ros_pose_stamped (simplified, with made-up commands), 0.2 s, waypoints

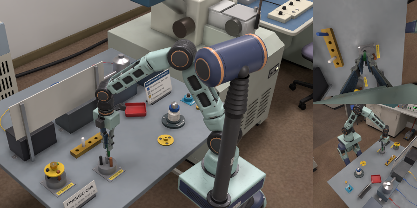R 444 246 119, 0 0 -100, -98 -22 0, 12. Base. Camera -646 999 1317, 58 -55 -59, -67 -74 3
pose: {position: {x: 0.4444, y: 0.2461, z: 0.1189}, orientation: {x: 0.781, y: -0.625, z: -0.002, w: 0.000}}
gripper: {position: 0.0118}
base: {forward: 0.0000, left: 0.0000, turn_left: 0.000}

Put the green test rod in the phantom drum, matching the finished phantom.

pose: {position: {x: 0.4444, y: 0.2461, z: 0.1099}, orientation: {x: 0.781, y: -0.625, z: -0.002, w: 0.000}}
gripper: {position: 0.0000}
base: {forward: -0.0001, left: 0.0000, turn_left: 0.000}
